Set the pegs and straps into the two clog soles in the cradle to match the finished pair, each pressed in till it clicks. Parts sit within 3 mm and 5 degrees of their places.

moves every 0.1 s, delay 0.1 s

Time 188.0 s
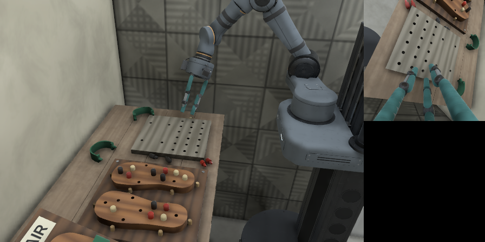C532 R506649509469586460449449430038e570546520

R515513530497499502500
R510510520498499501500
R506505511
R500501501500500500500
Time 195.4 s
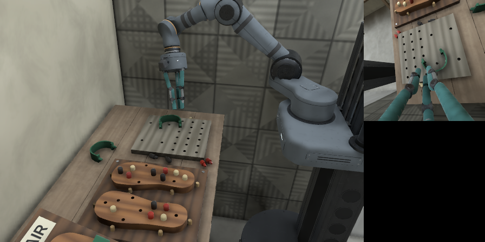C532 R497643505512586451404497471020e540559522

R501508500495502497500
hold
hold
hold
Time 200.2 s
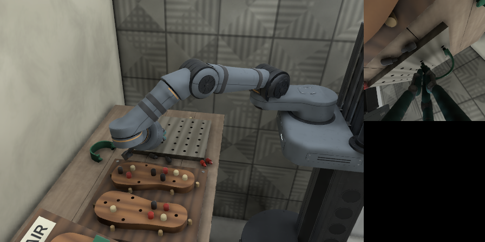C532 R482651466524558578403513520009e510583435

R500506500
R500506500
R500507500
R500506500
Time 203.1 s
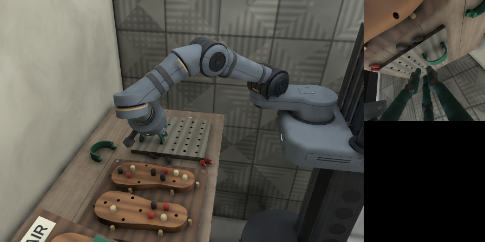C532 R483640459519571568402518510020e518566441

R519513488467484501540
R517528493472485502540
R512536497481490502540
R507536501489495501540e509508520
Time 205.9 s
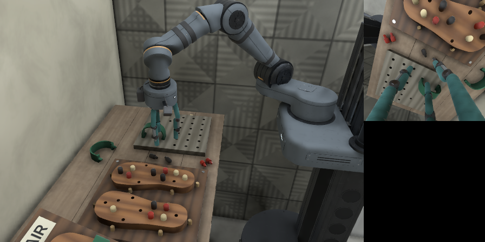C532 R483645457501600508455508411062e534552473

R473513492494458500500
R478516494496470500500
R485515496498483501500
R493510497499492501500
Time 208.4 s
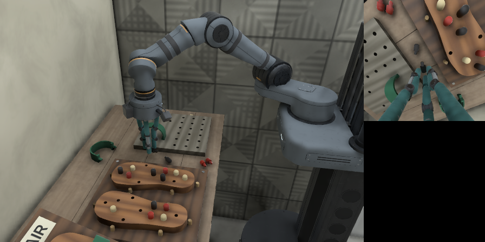C532 R472654454500600502501502400019e524560470

R510492484517542501500
R511499484518544504500
R512501484519543506500
R512501483520542508500
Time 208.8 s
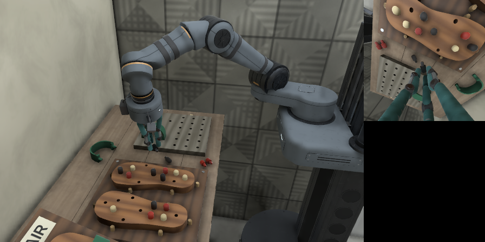C532 R476646447508597524440524423019e522561455

R511502484520539510500e491522461
R509508487517532510500
R506514492513522508500
R503516496507512504500
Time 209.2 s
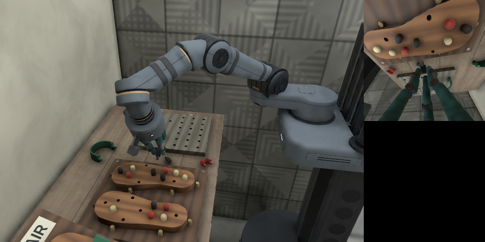C532 R481647441514590542409528471019e518569439

R500515498
R499509497
R498501495499499501500
R498496494496499502500
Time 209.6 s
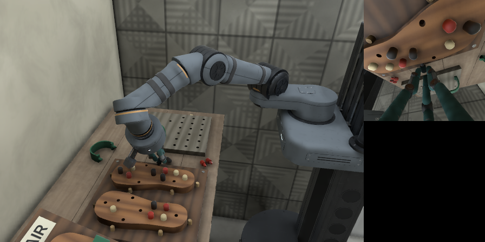C532 R482653439517586548404525488019e516574435

R499494496492500503500
R499494496487500504500
R499495496484500505500
R499496496484500505500
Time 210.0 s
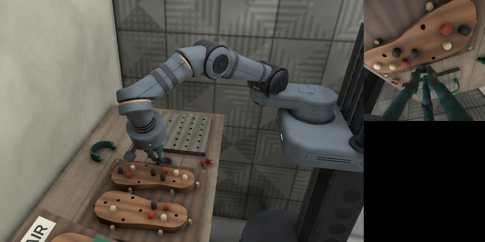C532 R481651437513592538403519486020e519570441

R499496496486500504500
R499492497492500502500
R499486498497498501500
R498484490499491500500
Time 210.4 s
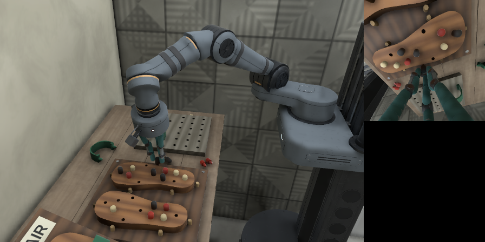C532 R481650436507598521402511483020e524564452

R496483480498482501500
R493481466498469501500
R491480457499459502500
R491486452500454503500
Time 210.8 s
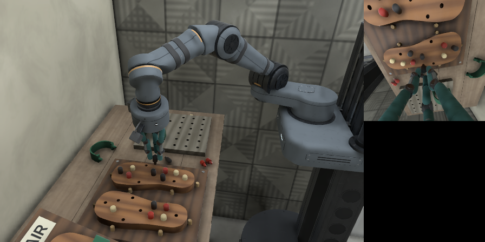C532 R479641427500598518410508456019e526561447

R490493453502454503500e507505474
R490500453504454503500
R490506453505456504500
R491513455504463504500
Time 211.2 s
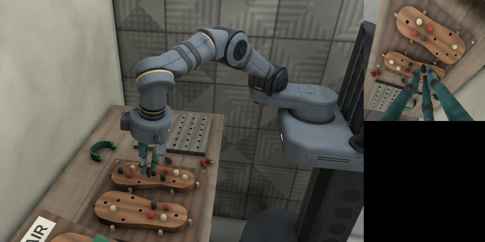C532 R474638407485598516459508409019e528562435

R492518460504471503500
R493518472503481502500
R495514481501489502500
R498508492
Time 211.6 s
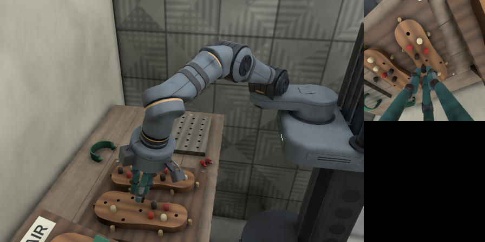C532 R471644390474596513502514401019e529568424

hold
R500500500500500500500
hold
hold
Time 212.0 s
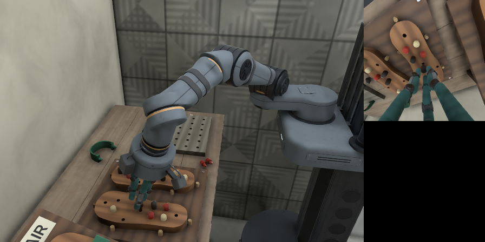C532 R470646388473595512506514401019e529569422

hold
R500502501500500501495
R500504500
R499505501
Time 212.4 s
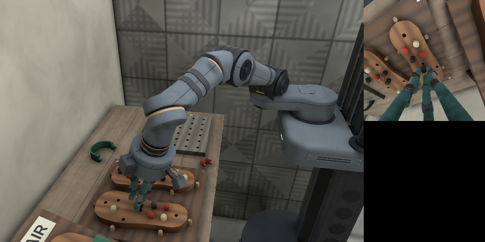C532 R470646388472595512506514401019e529569422

R498506502
R499505501
R501504500
R501505500501500500500
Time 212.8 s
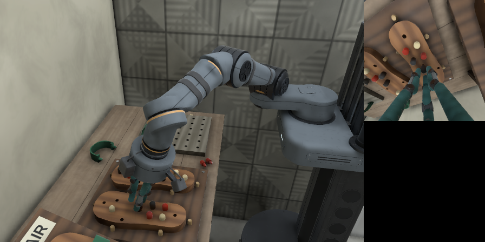C532 R470648388472595512506514401019e529570423

hold
hold
R500501500
R500498500
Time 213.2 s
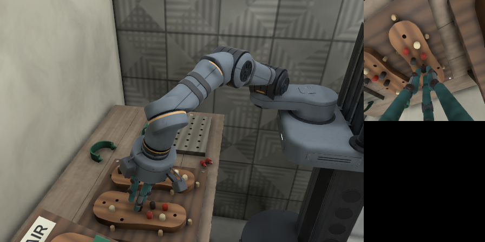C532 R470648388471595513506515401019e529570422

hold
R501498500
hold
hold
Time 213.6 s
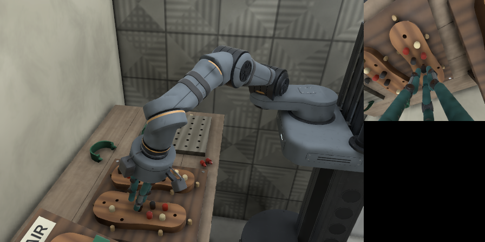C532 R470647388472595513506515401019e529570422

hold
R499499500502500503500
R499499500503500506500
R501501500
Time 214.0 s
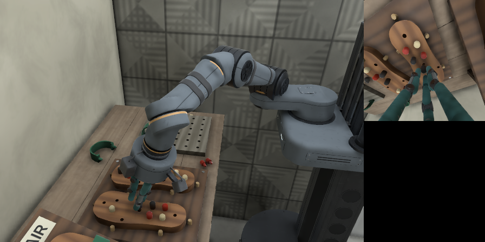C532 R470647388469594514505517402019e530570422

R501503500
R499504500
R499504500
hold
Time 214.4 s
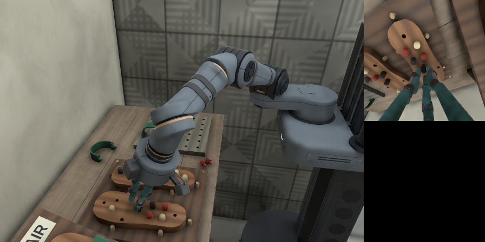C532 R470648388467593515505518402019e531570421

hold
R500500500
R500498499
R500497499
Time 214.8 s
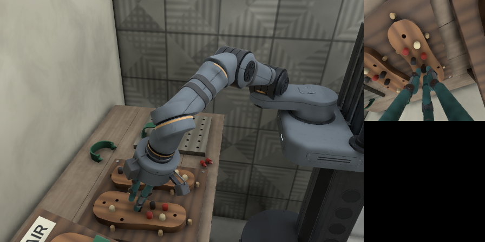C532 R470648388467593515505518402019e531570421

R500498500
hold
hold
hold
R500500500501500503500
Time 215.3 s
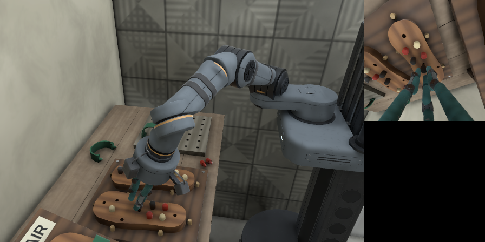C532 R470647388467593515505518402019e531569421

R500500499503500506500
R500501499
R500502499
R499503501
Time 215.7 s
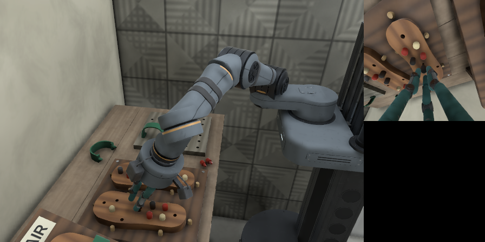C532 R470647387462591518504521402019e533570420

R499504501
hold
hold
hold
R500505500500500500492
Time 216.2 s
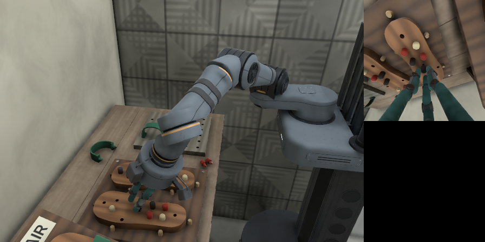C532 R470648388462591518504521402019e533570420

R500509500
R500512500
R500513500500500500500
R500513500
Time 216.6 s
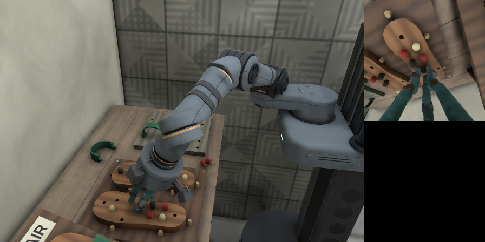C532 R470650388461590518504521402019e533571420

hold
hold
R500505500
R500501500500500500510
R500500500500500500509
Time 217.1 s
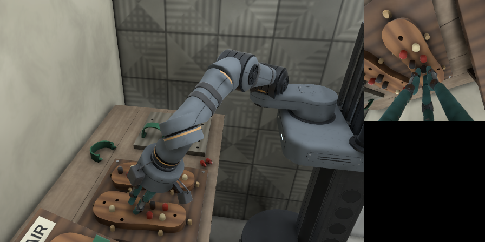C532 R470651388461590518503521402019e533572420

hold
hold
R499498500
R499490500
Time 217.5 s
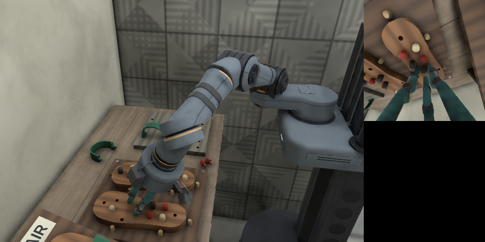C532 R470651388461590518504521402028e533571421

R502482502
R510480512499500497500
R519484523499500494518
R526491534498500491500
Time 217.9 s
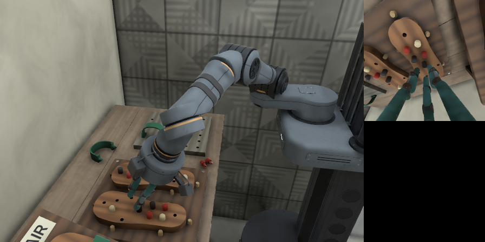C532 R471645389462591517504520402028e534567423

R532497540498500489500
R535499543498500488500e511482541
R536500542498501488500
R536500542497501488500
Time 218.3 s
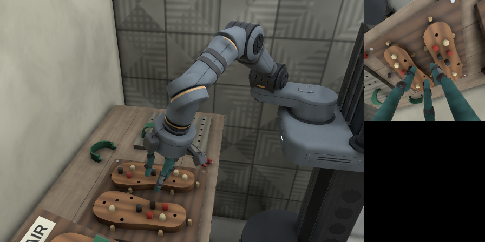C532 R484642406475596514507516402046e539558439

R536501542497500487500
R535502543498500487500
R534505541498500488500
R533508539498500490500
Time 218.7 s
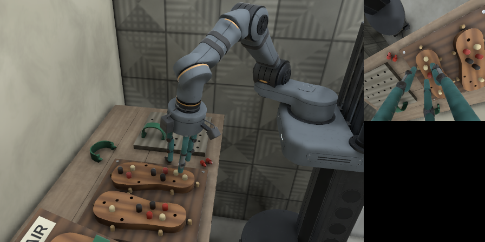C532 R498642421489599510509511401046e545550456

R533512538499500491500
R530515535499500492500
R525516530499500494500
R519513522500501496500
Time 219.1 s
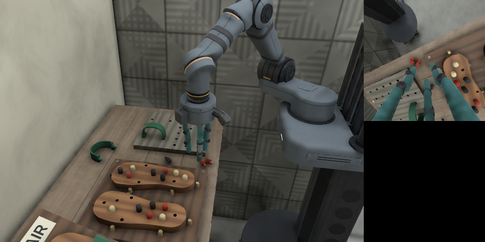C532 R512647438502600507510507401046e550546468

R513510515500500497500
R507506507500500498500
hold
R500500500
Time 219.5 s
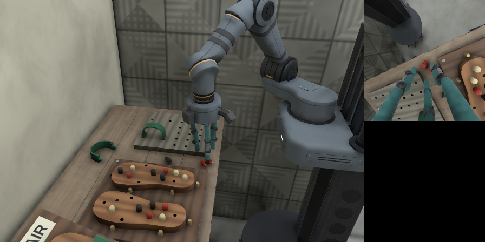C532 R519652447508600506510505401046e552546472

hold
hold
R506504500500502500500
R513510501500503500500
R513515501500503500500
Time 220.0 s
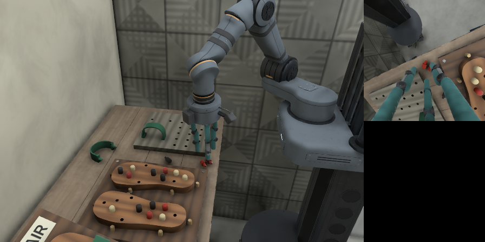C532 R520652447508599506510505401046e553546472

R510517501500503500500
R505515501
R502511501
R501506501e499506499
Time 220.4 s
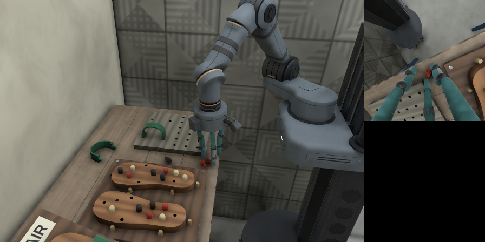C532 R525659447508599506505506400046e553548471

R501502501500500500487e502504501
R500500500
hold
hold
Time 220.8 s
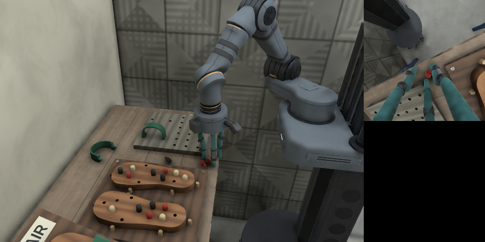C532 R525661447508599506505506400043e553549471

R500498500
R499488502500502500500
R495477506500507500500
R483477520500522501500
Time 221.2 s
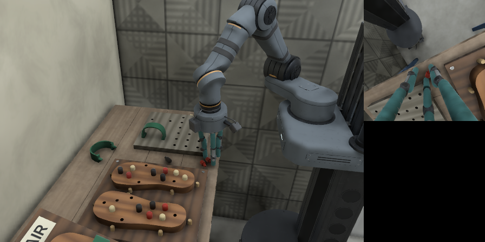C532 R525659448508599506504506400035e554548472

R471485535500538502500
R464493544500548502500
R462498545499551501500
R462500545499551501500
